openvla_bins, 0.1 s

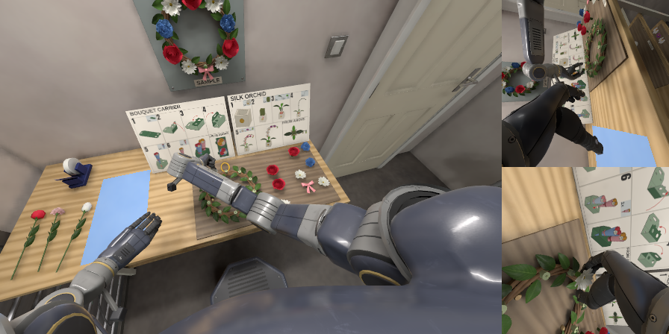R -161 29 750, 58 41 70, -47 -54 70, 28, tips 15 25 124, 24 68 125, 6 68 125, -10 41 64, -21 39 58. L -356 218 547, -40 -4 92, -75 59 -30, 96, tips 15 12 123, 21 -106 124, 4 -106 125, -13 -107 122, -28 -104 102. Base. Head -15 55. Camera 709, 0 -57 -82

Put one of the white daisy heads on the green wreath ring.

128 128 128 128 128 128 66 128 130 128 128 127 128 128 127 128 128 128 127 128 128 127 128 128 128 128 128 128 255 128 128 128 128 128 128 128 128 128 128 128 128 128 128 128 128 128 128 128 128
